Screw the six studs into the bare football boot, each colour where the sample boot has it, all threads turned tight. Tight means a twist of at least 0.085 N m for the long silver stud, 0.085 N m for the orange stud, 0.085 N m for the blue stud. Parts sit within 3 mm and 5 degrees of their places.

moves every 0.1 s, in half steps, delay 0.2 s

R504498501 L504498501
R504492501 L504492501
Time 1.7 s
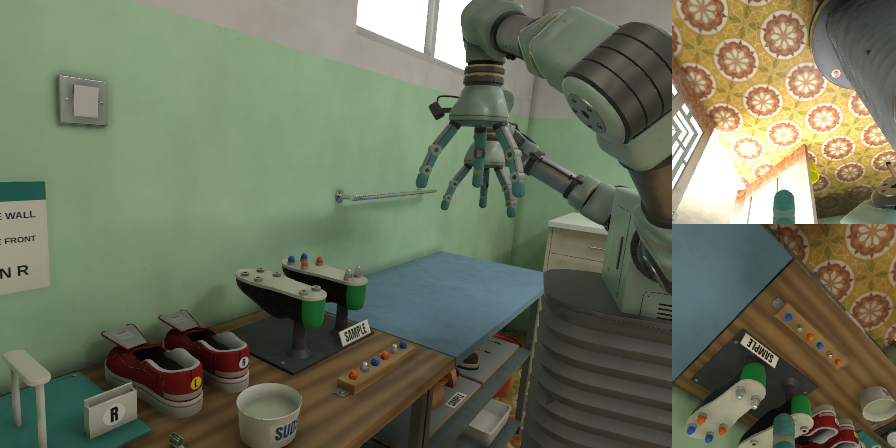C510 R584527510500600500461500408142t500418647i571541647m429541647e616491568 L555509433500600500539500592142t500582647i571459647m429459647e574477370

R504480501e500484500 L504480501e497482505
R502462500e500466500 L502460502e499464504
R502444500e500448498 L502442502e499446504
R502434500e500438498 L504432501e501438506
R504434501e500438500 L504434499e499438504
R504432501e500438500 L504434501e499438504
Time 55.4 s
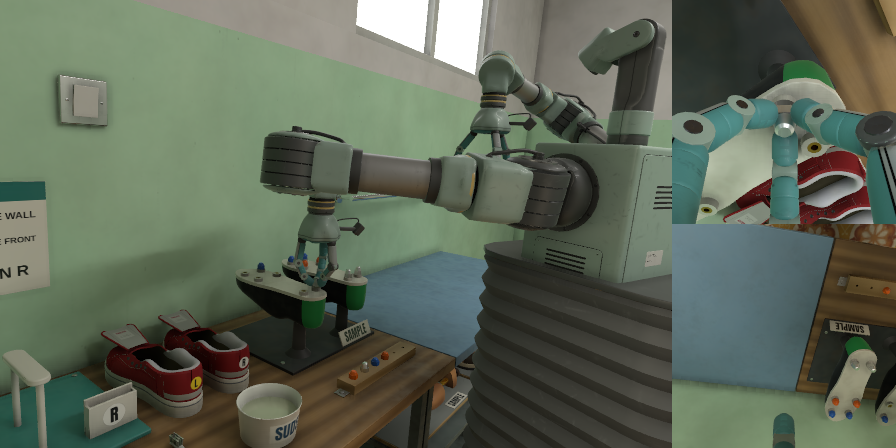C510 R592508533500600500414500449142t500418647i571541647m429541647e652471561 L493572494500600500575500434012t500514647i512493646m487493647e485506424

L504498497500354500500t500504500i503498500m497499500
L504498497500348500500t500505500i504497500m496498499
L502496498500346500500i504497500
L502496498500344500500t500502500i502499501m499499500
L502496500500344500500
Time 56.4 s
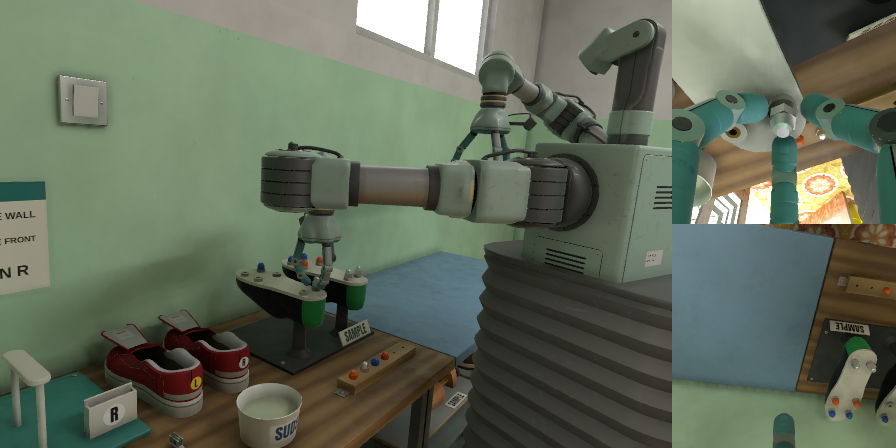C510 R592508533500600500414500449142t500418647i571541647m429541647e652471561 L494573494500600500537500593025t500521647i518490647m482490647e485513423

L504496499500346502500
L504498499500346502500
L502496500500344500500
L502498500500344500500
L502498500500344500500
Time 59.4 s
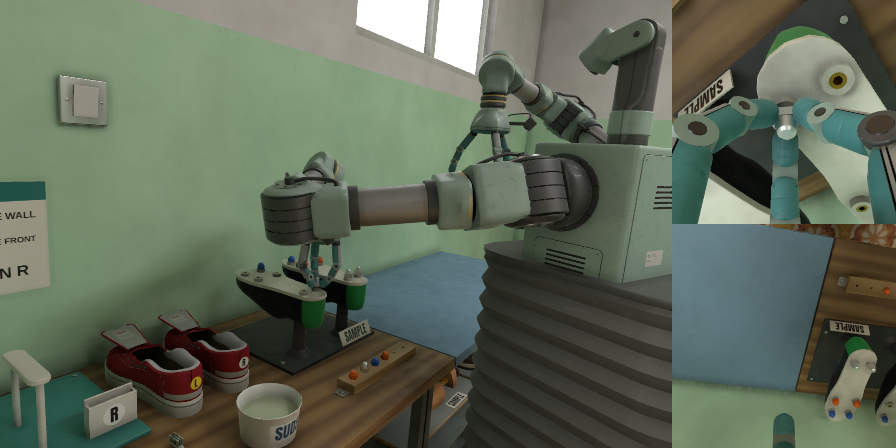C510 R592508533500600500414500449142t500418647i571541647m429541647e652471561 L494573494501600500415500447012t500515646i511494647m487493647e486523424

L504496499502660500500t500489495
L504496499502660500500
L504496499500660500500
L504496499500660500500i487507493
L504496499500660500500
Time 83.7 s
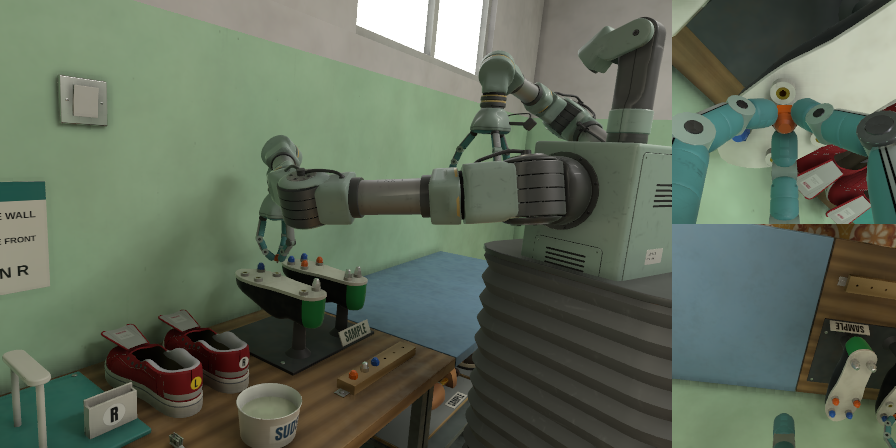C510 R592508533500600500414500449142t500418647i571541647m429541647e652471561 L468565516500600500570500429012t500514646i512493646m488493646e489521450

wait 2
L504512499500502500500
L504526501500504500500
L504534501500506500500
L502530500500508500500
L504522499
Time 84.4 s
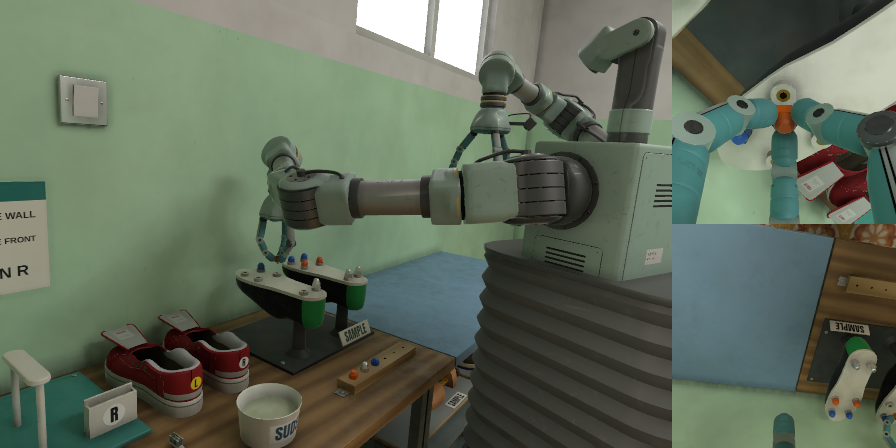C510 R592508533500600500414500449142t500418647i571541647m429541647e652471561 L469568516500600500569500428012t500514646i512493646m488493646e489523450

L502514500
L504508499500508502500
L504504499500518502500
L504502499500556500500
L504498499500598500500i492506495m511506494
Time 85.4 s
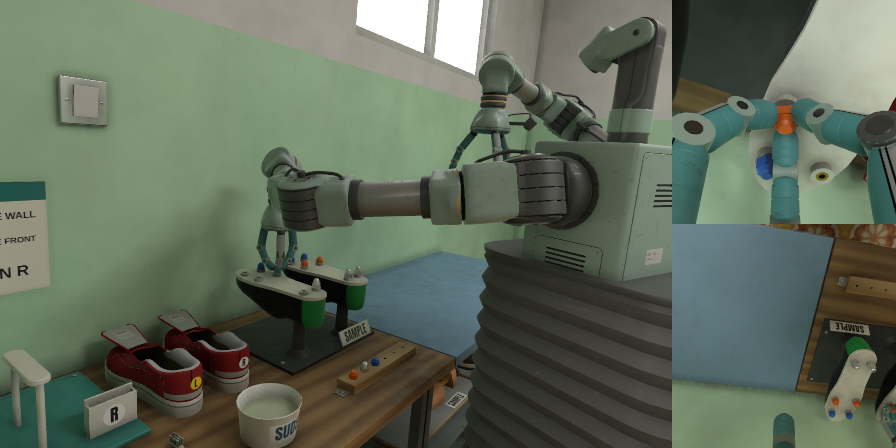C510 R592508533500600500414500449142t500418647i571541647m429541647e652471561 L469572516500600500503500400011t500514646i511493646m487494646e489521449

L506498499500654500500
L506498499500654500500i493506496m512504494
L506498499500656500500
L506498497500656500500
L506498497500656500500
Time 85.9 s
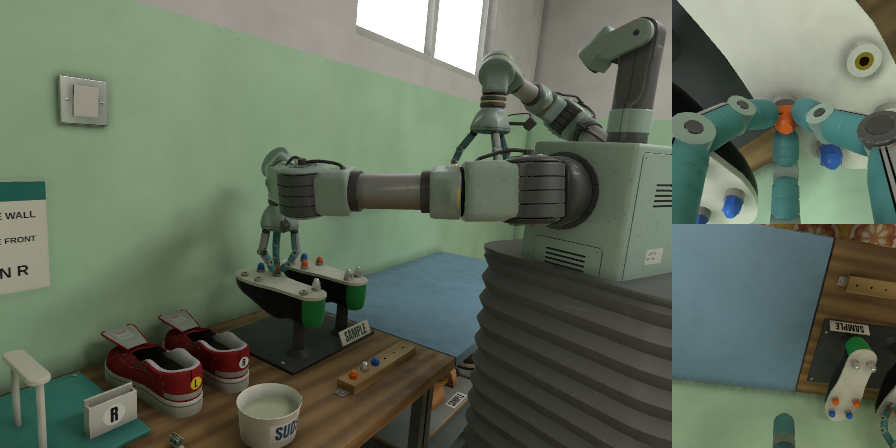C510 R592508533500600500414500449142t500418647i571541647m429541647e652471561 L469572516500600500411500455012t500515647i511494646m488494646e488516448

L506498497500654498500
L506498497500654498500
L506498497500654500500
L506498497500656500500t499491495i492504496m510504495
L506498497500656500500
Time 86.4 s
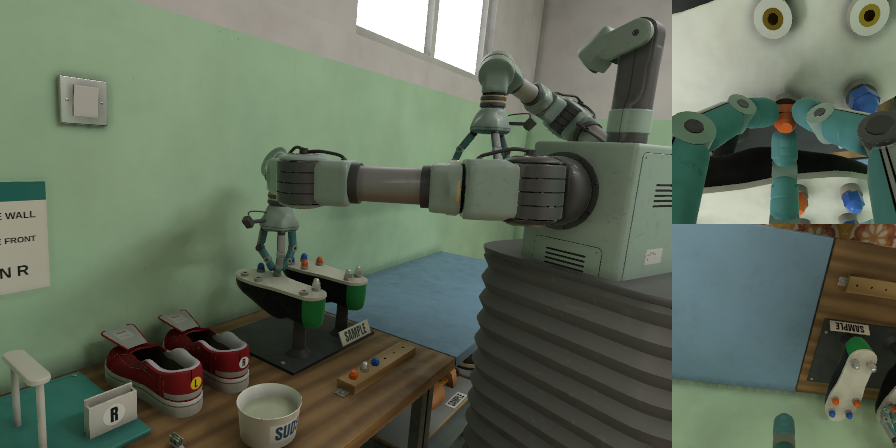C510 R592508533500600500414500449142t500418647i571541647m429541647e652471561 L469572516500600500411500545012t500515647i512494646m488494646e488512447

L504498497500656500500
L504498497500654500500
L504498497500654500500
L504498497500654500500
L504498499500656500500i491505495m508505495
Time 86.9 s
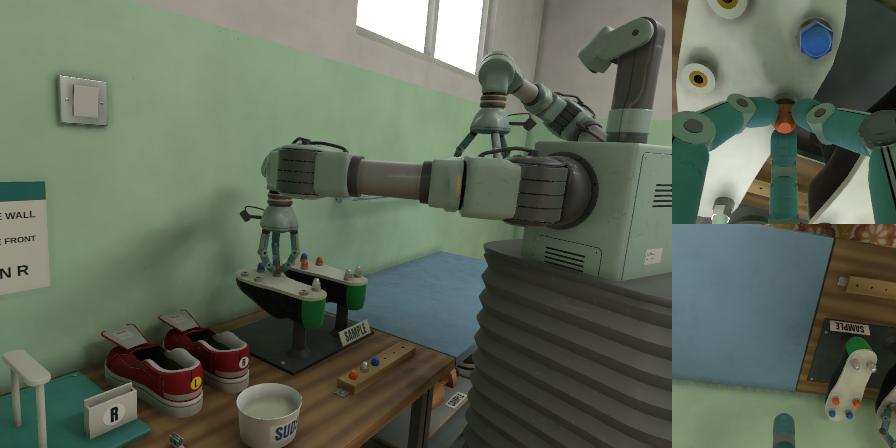C510 R592508533500600500414500449142t500418647i571541647m429541647e652471561 L468572516500600500493500600012t500515646i513494646m489493646e488508447

L504498499500656500500
L504498499500656500500
L504498499500656500500
L504498499500654500500
L504498499500654500500
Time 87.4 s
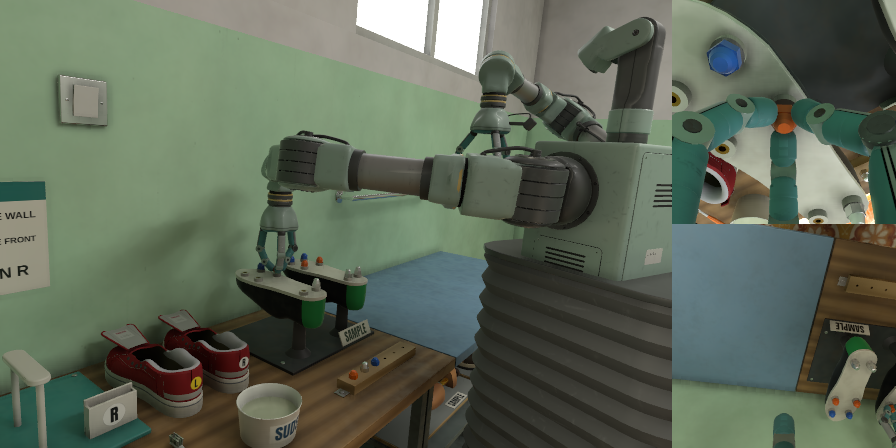C510 R592508533500600500414500449142t500418647i571541647m429541647e652471561 L468572516500600500582500557012t500514646i512494646m489493646e488505448

L504498499500648500500
L504498499500610500500
Lm509507495
L504498499500528500500
hold
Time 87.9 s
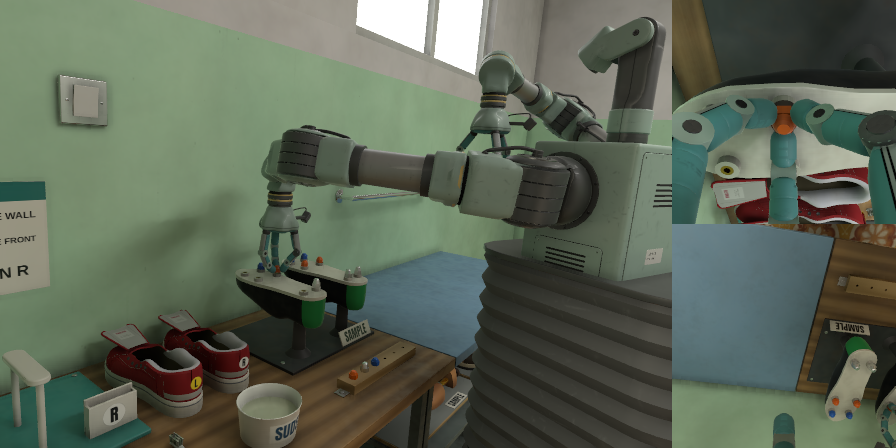C510 R592508533500600500414500449142t500418647i571541647m429541647e652471561 L468572516500600500594500466012t500514645i512493646m488493646e488503448

hold
hold
L504496497500492500500t500494497i494504497m508504496
L504496497500478500500t500498499i498502499m503502499
L504496497500440500500t500501500i501500500m499500500
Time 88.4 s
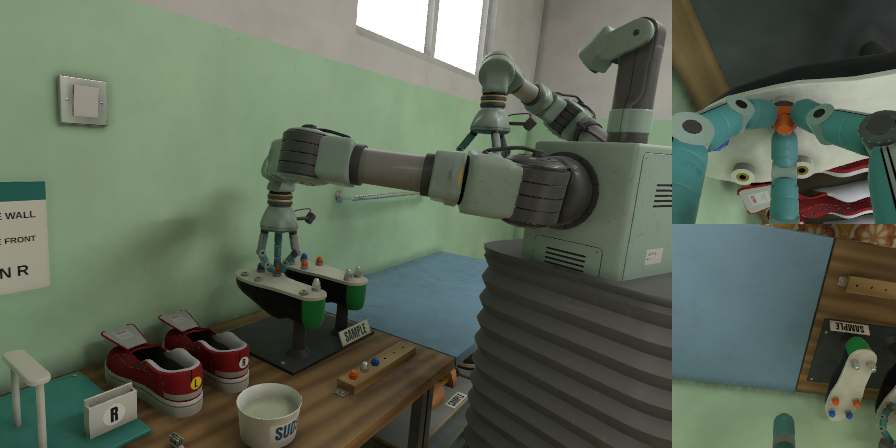C510 R592508533500600500414500449142t500418647i571541647m429541647e652471561 L468572516500600500593500462012t500514645i512493646m488493646e488503448

L504498497500400500500t500502500i502499500m498499500
L504498497498370500500t500503500i502498500m497499500
L504498497498354500500t500503500i502498500m497499500
L504496497500348500500
L504496497500344502500
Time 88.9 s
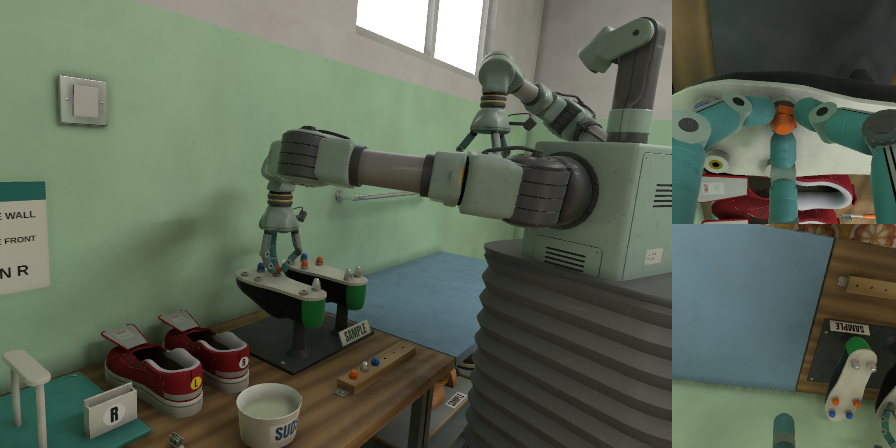C510 R592508533500600500414500449142t500418647i571541647m429541647e652471561 L469573516500600500599500513018t500517646i515492646m485491646e488505448

L504496497500344502500
L504496499500344500500t500501500i501499500m499500500
L504496499500344500500i502499500m499499500
L504496499500344500500t500502500
L504498497498344500500m499499500
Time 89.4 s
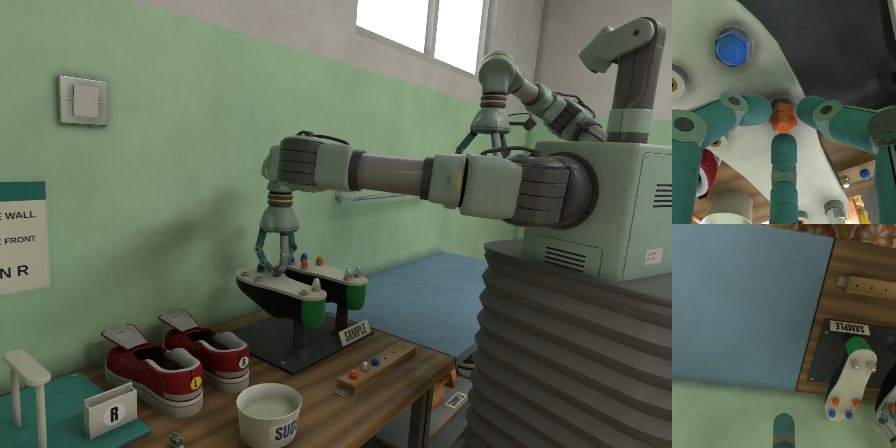C510 R592508533500600500414500449142t500418647i571541647m429541647e652471561 L469572516500600500530500595022t500519646i516491646m483491646e488507448

L504496499500346500500t500501501
L504496499500344500500
L504496499500344500500
L504496499500344500500
Re498500500 L504498499498344500500e503528508
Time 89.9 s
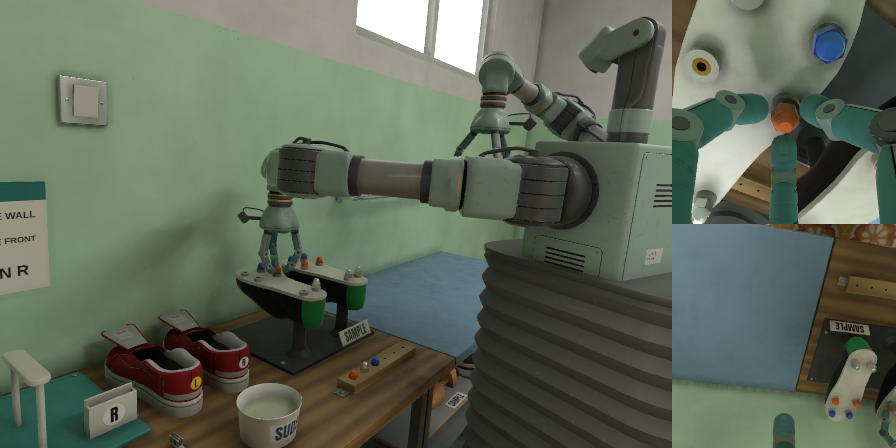C510 R592508533500600500414500449142t500418647i571541647m429541647e652471561 L469572516501600500441500581024t500520647i517490646m483490646e488510447

L502498500498346500500
L502498500498344500500
L502496500500344500500
L504496499500344502500
L504496499500346502500
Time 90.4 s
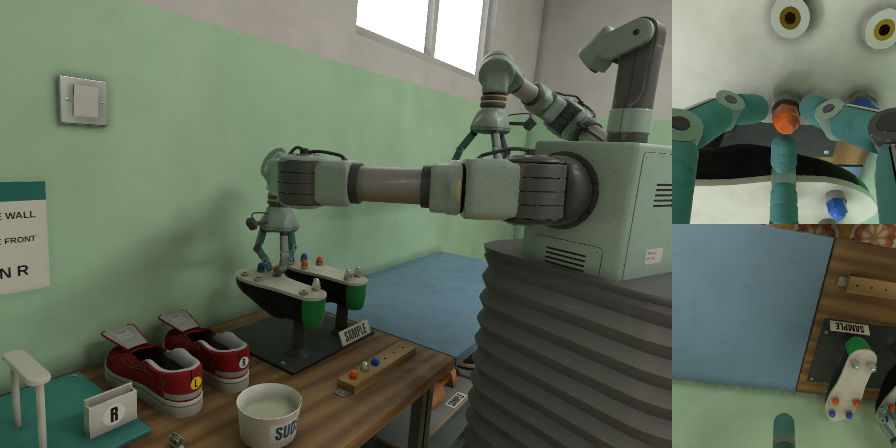C510 R592508533500600500414500449142t500418647i571541647m429541647e652471561 L469573516501600500402501480024t500520647i517490646m483490646e488515448

L504496497500346500500
L502496500500346500500
L502496500500344500500
L502498500500344500500
L504498499500352500500
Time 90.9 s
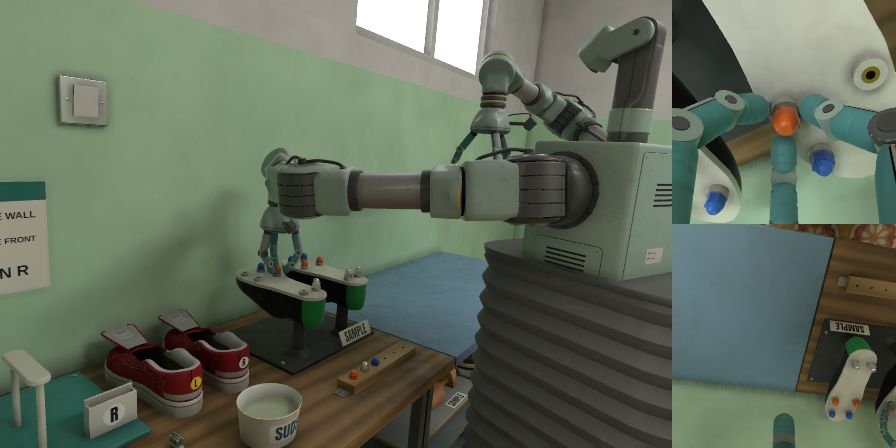C510 R592508533500600500414500449142t500418647i571541647m429541647e652471561 L469572516500600501457501410024t500520647i517490646m483490646e488519448

L504498497500390500500
hold
L502496498500472500500
hold
hold
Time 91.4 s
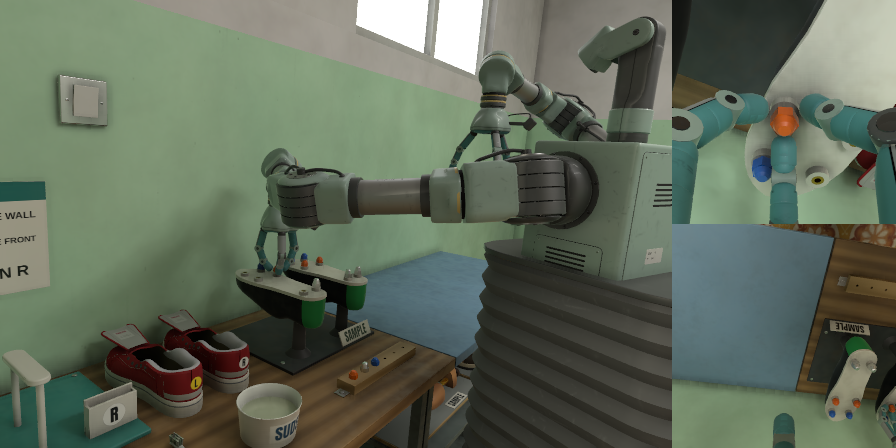C510 R592508533500600500414500449142t500418647i571541647m429541647e652471561 L469573516500600500532500405024t500520647i517490646m483490646e489522448

L504496499
hold
Lt500496500i497501500m503502500
L504496499500506500500t500495500i497502500
L502496500500514500500t500495500m504502501
L502496500500528500500t500495500i497502500m504502500
L504496499500546500500t500495500i497502500m504502500
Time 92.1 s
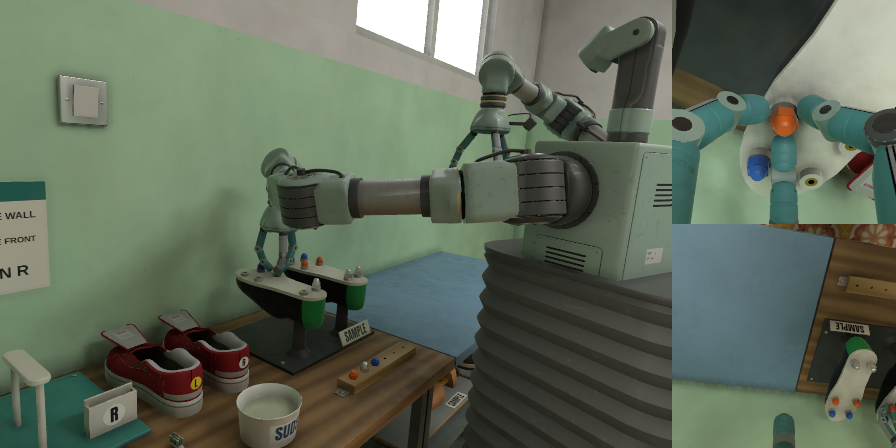C510 R592508533500600500414500449142t500418647i571541647m429541647e652471561 L469573516500600500533500406019t500516647i515491646m485491646e489522448

L504496499500582500500t500500499i497502501m505503500
L504496499500616502500i496502500m501501499
L504496499500640500500t500501499i496502500m501500499
L504498499500652500500t500494499i496502498m506502497
L504496499500658500500t500490497i493505495m512505495
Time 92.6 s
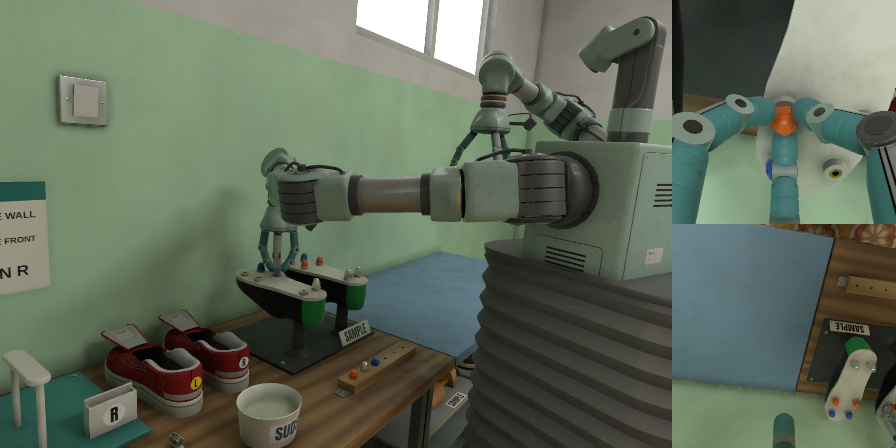C510 R592508533500600500414500449142t500418647i571541647m429541647e652471561 L469572516500600500478500403014t500516647i512493647m486493647e488519448

L504498497502660500500t500487495i490507493m516507492
L506496499502662500500i489507493
L506496499500662500500
L506496499500662500500m513507493
L506496497500662500500
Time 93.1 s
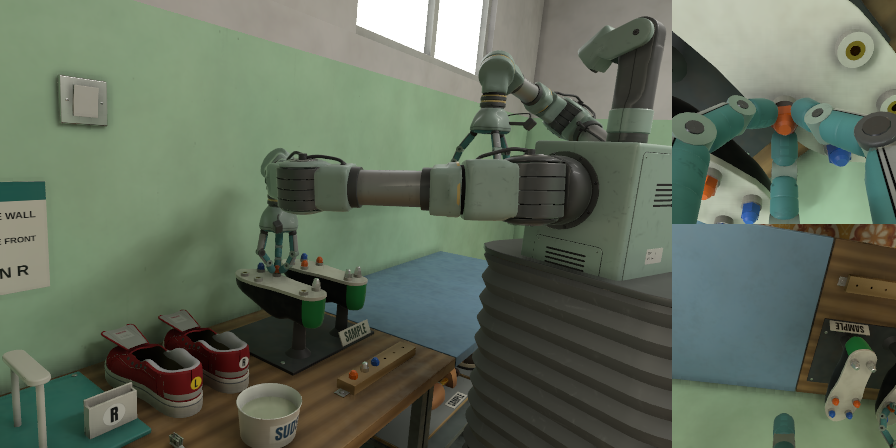C510 R592508533500600500414500449142t500418647i571541647m429541647e652471561 L469573516500600500404500472011t500514647i512494646m488493647e488514447

L506496497500662500500
L506496497500660500500
L506496497500660500500
L506496497500660500500
L506496497500662500500
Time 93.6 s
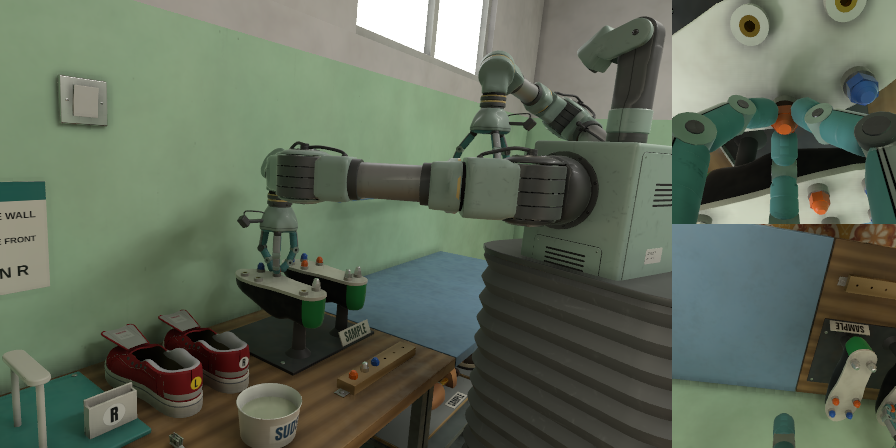C510 R592508533500600500414500449142t500418647i571541647m429541647e653471561 L468573516500600500422500563011t500514647i512494646m488493647e488510447

L506496497500662500500
L506496497500662500500
L506496497500662500500i488507493m511508493
L504496497500660500500
L504496497498660500500
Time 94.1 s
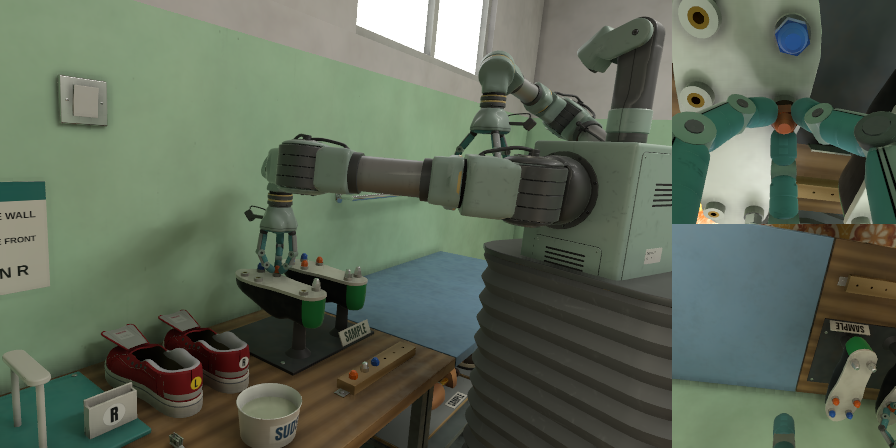C510 R592508533500600500414500449142t500418647i571541647m429541647e653471561 L468573516500600500519500598011t500514647i512494646m489493647e488507448

L504496497498660500500
L504496499498662500500
L504496499500662500500
L504496499500654500500
L504496497500614500500
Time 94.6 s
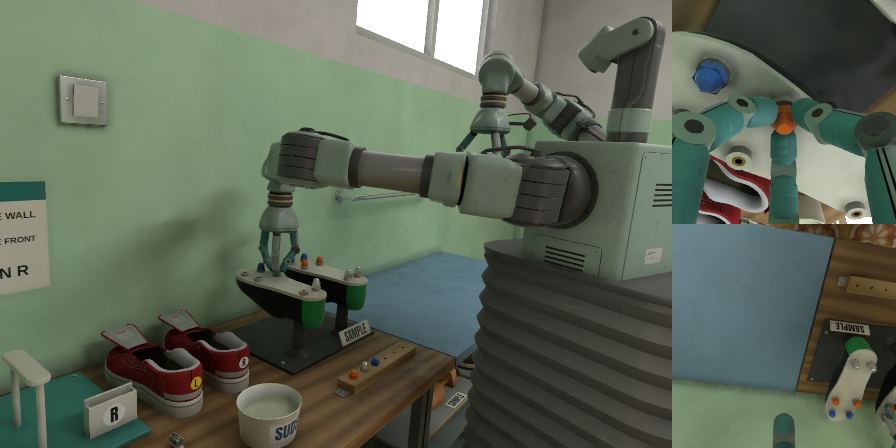C510 R592508533500600500414500449142t500418647i571541647m429541647e652471561 L468573516499600500595501530011t500514647i512494646m488493647e488504448

hold
Lt500490496i490507494m509508495
L504496497500510500500t500489495i489508493m510509494
Li488508493
Lt500492496i492506495m507507496
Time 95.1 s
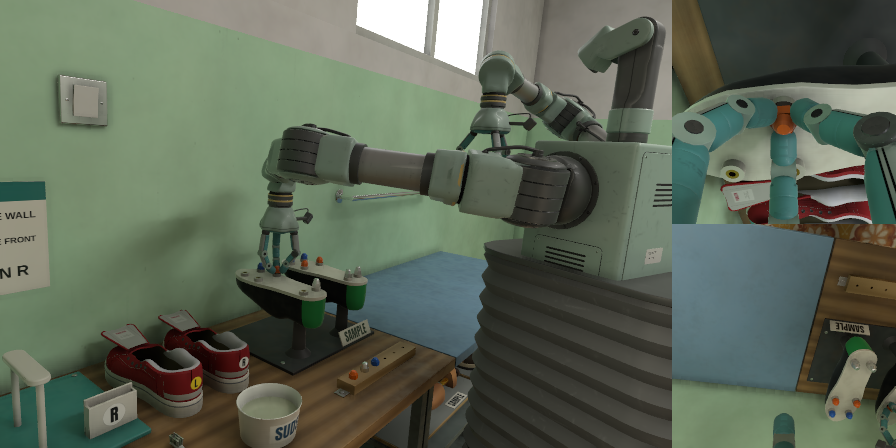C510 R592508533500600500414500449142t500418647i571541647m429541647e652471561 L468573516500600500596500471011t500513647i512493646m488493647e488503448

Lt500491496i490507494m509508495
L504496497500498500500t500493497i492505496m507506496
L504496497500492500500t500498499i497502499m503502499
L504496497500478500500t500501500i501500500m499500500
L504496497500440500500t500502500i502499500m498499500
L504498497500398500500t500503500i502498500m497499500
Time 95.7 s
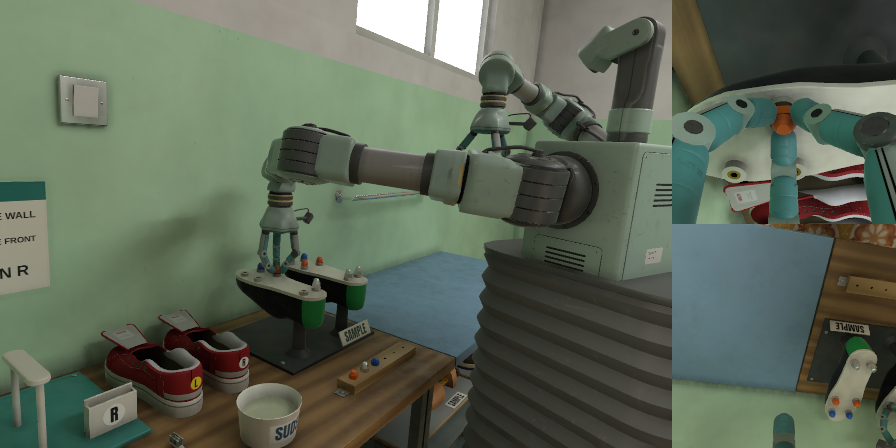C510 R592508533500600500414500449142t500418647i571541647m429541647e652471561 L468573516500600500596500472013t500514647i513493647m488492647e488503448

L504498499500368500500t500504500i503498500m496498500e501518506
L504496499500352500500t500505499i504497499m496498499
L504496499500346500500i504497499
L504496497500342500500i502498500
L504496497498342500500t500501500i500499500
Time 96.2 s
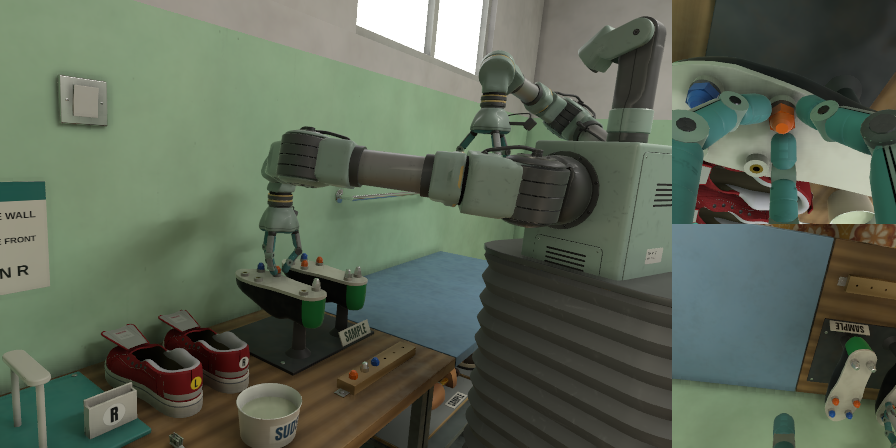C510 R592508533500600500414500449142t500418647i571541647m429541647e652471561 L469573516500600500591500542023t500519647i517490647m483490647e488505448

L504496497498342500500i499500500
L504496499498342500500i499501500
L504498499500342500500
L504498499500342502500
L504496499500342502500
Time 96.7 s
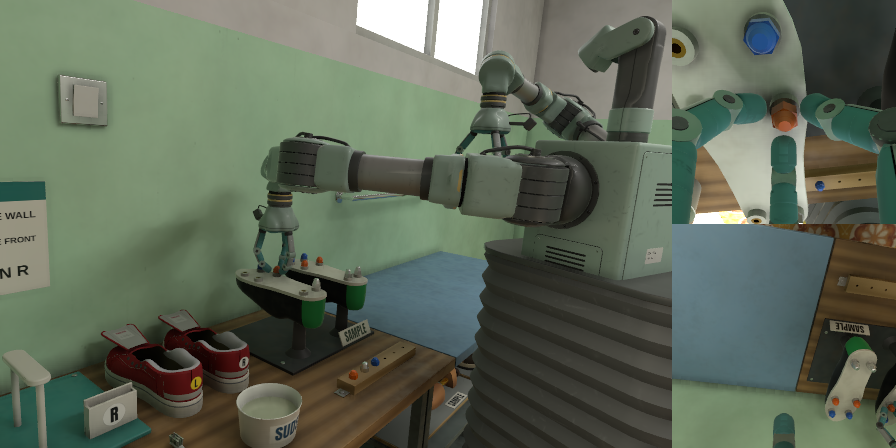C510 R592508533500600500414500449142t500418647i571541647m429541647e652471561 L469573516501600499498501600025t500521646i518490646m482490646e488508448

L504496499500342500500
L504496499500342500500e503526506
L504496499500342500500
L504498499498342500500
L502496500498342500500
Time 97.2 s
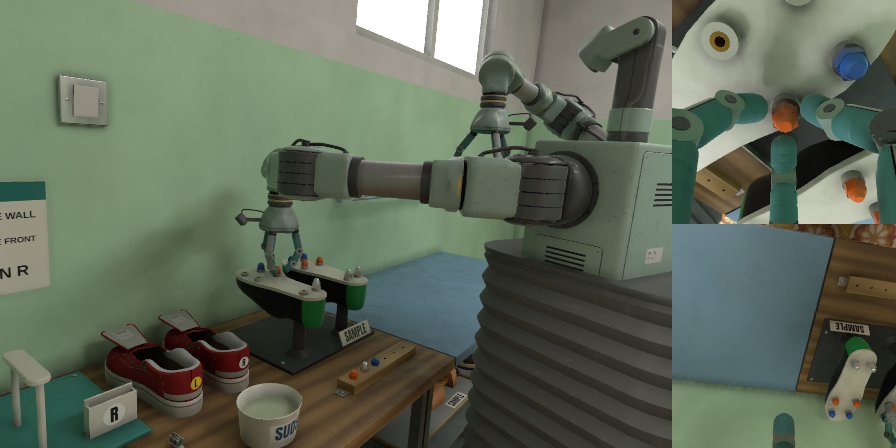C510 R592508533500600500414500449142t500418647i571541647m429541647e652471561 L469573516501600500417500556025t500521646i518490646m482490646e488512447

L502496500500342500500
L502496500500342500500
L504498499500342500500
L504496499500342500500
L504498499500342500500
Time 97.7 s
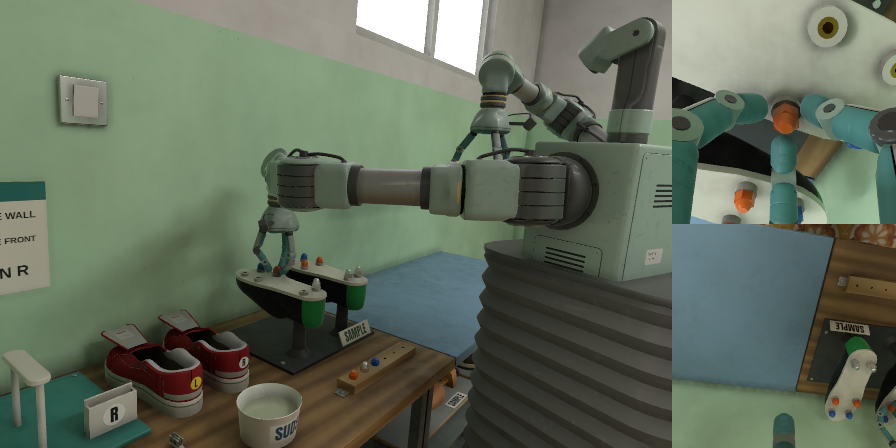C510 R592508533500600500414500449142t500418647i571541647m429541647e652471561 L469573516500600500410501456025t500521646i518490646m482490646e488516447

L502496500500342500500
L502496498498342500500
L502496498498342500500
L504496497500350500500
L504498499500388500500
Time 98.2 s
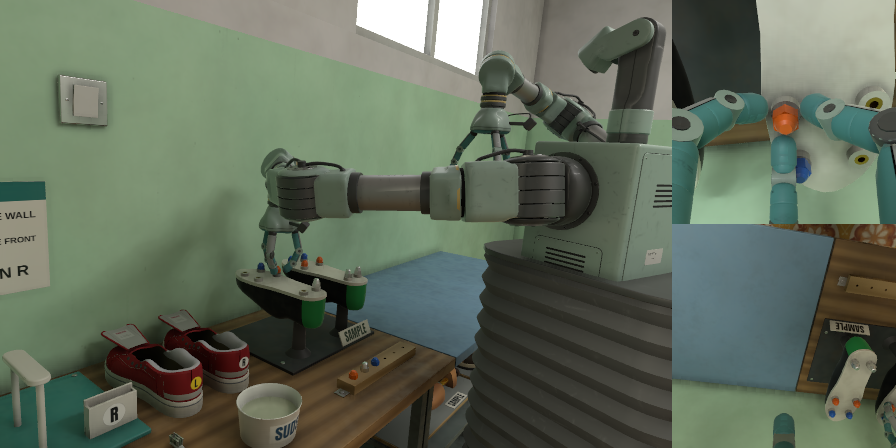C510 R592508533500600500414500449142t500418647i571541647m429541647e652471561 L469573516500600500504500400025t500521646i518490646m482490646e488520448

hold
hold
hold
hold
hold
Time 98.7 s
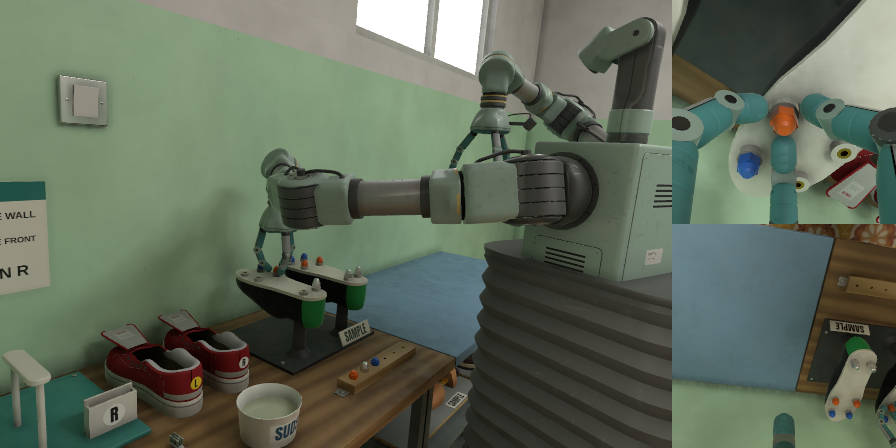C510 R592508533500600500414500449142t500418647i571541647m429541647e652471561 L469573516500600500550500414025t500521646i518490646m482490646e489522448

L502496498500506502500t500496500i497502500m503502500
L502496498500514502500t500495500i496502500m504502500
L502496498500528502500i496502500m504502500
L504496499500546500500t500495500i496502500m504502500
L504496499500582500500t500495500i496502500m504502500
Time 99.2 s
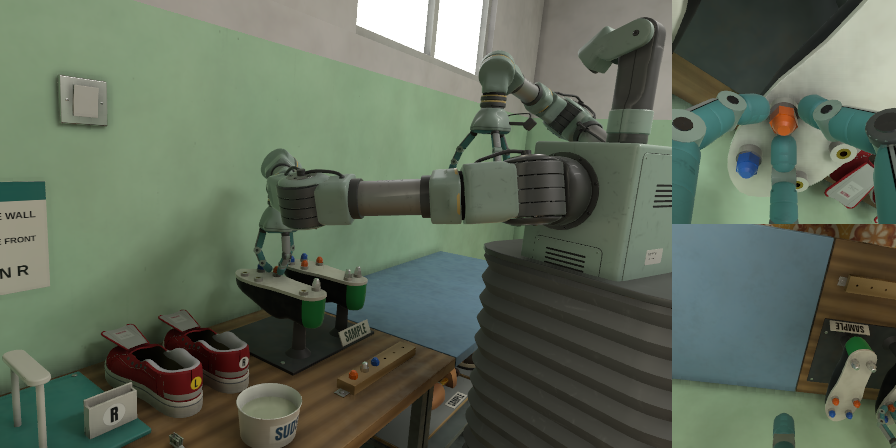C510 R592508533500600500414500449142t500418647i571541647m429541647e652471561 L468573516500600500546500411018t500516646i515491647m485491646e489522448

L504496499500616500500t500495500i496503500m504503500
L504496499500642500500t500499499i499501499m501501499
L504496499500656500500t500496498i495504497m506503497
L504498499500660500500t500492496i490506494m511505494
L504496499500662500500t500489495i488508493m514506493
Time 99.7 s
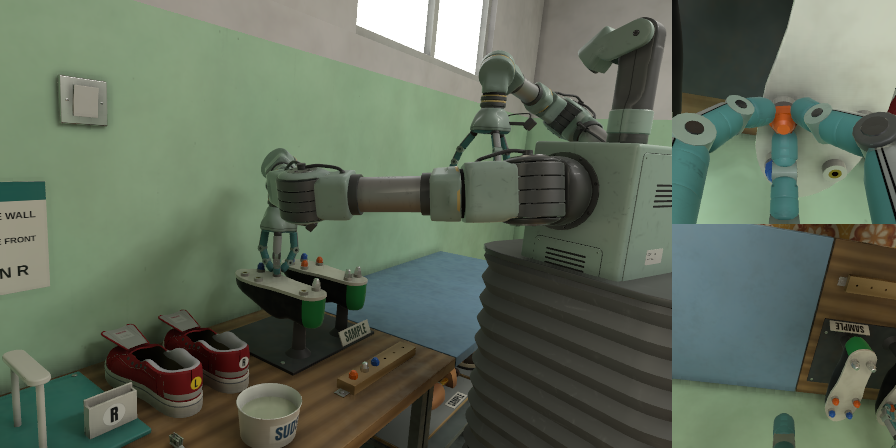C510 R592508533500600500414500449142t500418647i571541647m429541647e652471561 L469573516500600500475500403014t500514647i512492647m486493647e488518448

L506496499500664500500
L506496499500664500500i490507494
L506496499500664500500
L506496497500664500500t500490495
L506496497500664500500
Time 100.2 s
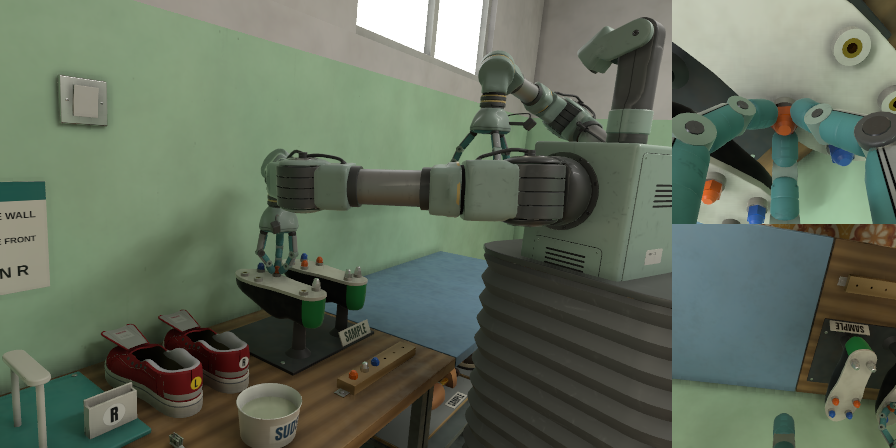C510 R592508533500600500414500449142t500418647i571541647m429541647e652471561 L468573516500600500403500477011t500514647i511493646m487494646e488514447

L506496497500664500500
L506496497500662498500
L506496497500662498500
L506496497500662500500
L506496497500664500500
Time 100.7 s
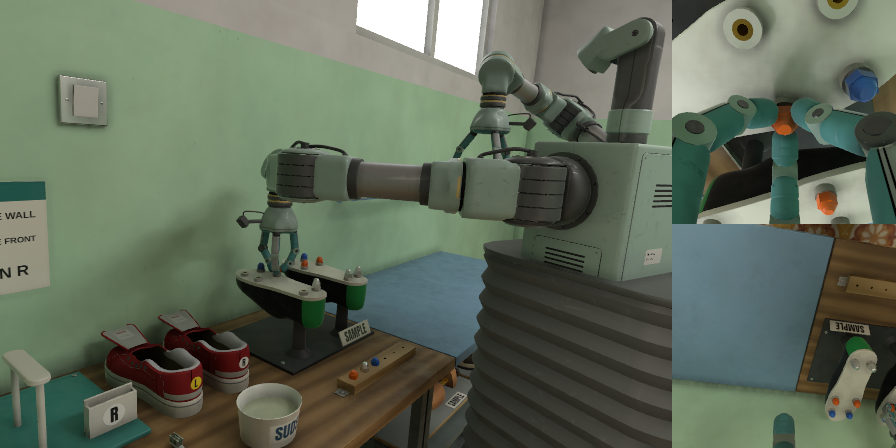C510 R592508533500600500414500449142t500418647i571541647m429541647e653471561 L468573516500600500435500576011t500514647i512494646m488494646e488510448

L506496497500664500500
L506496497500664500500
L504496497500664500500
L504496497500664500500
L504496497500664500500
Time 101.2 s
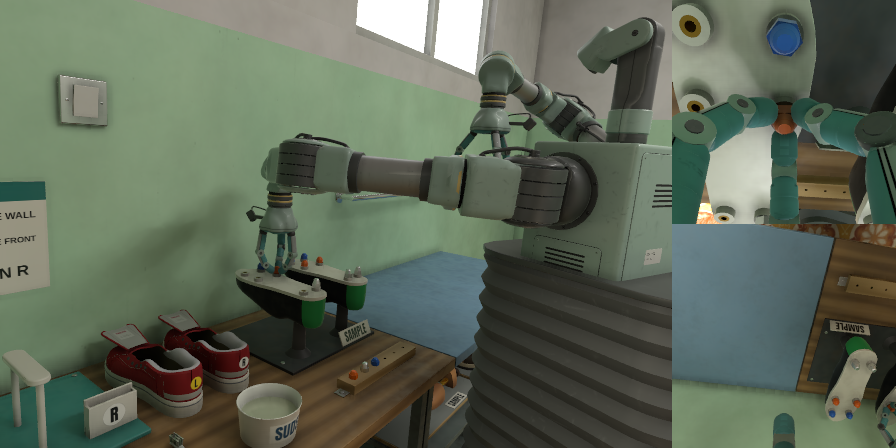C510 R592508533500600500414500449142t500418647i571541647m429541647e653471561 L468573516500600500527500596011t500514647i512494646m488493646e488506448

L504496497500662500500
L504496497500662500500
L504496497500656500500m510506494
L504496497500616500500
hold
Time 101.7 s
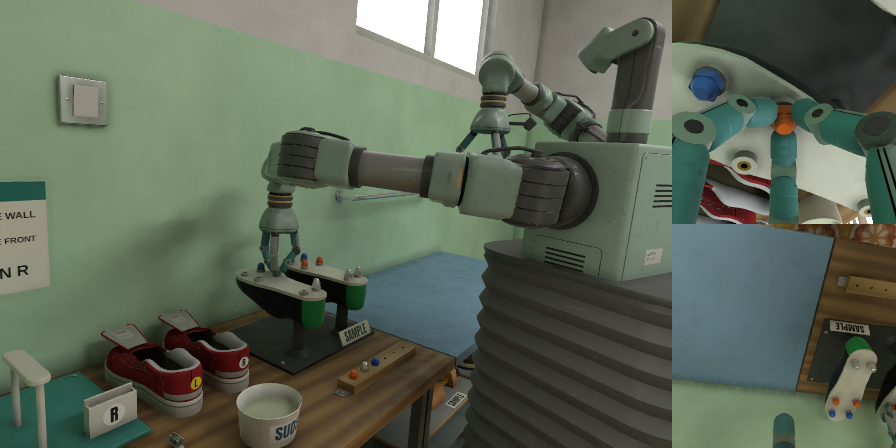C510 R592508533500600500414500449142t500418647i571541647m429541647e652471561 L468573516500600500598500521011t500514647i512494646m488493646e488504448

hold
hold
hold
hold
L504496497500492500500t500492496i491505495m508505495
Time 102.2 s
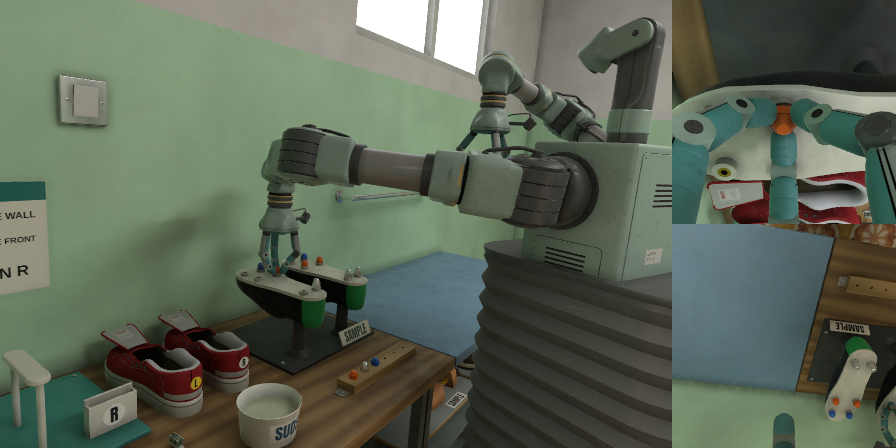C510 R592508533500600500414500449142t500418647i571541647m429541647e652471561 L468573516500600500598500481011t500513646i512493646m488493646e488503448

L504496497498478500500t500497499i497502499m503502499
L504496497498438500500t500501500i501500500m499500500
L504496497498398500500t500502500i502499500m498499500
L504496497500366502500t500503500i502498500m497499500e499522506
L504496497500350502500t500504500i503497500m496498500
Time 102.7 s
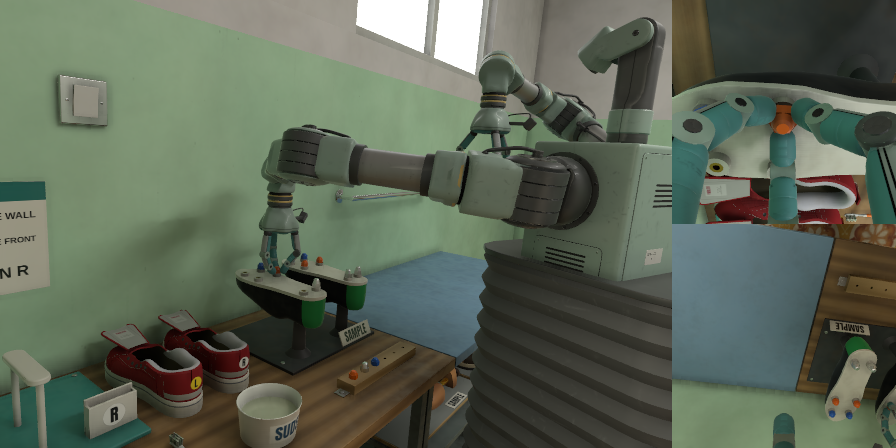C510 R592508533500600500414500449142t500418647i571541647m429541647e652471561 L469573516500600499600500506015t500515647i515493647m487492647e488504448

L504498497500344502500t500506500i503496500m496498500
L504498497500342500500i502497499m497499500
L504496499500342500500t500502500
L504496499500342500500
L504496499500342500500i500501500
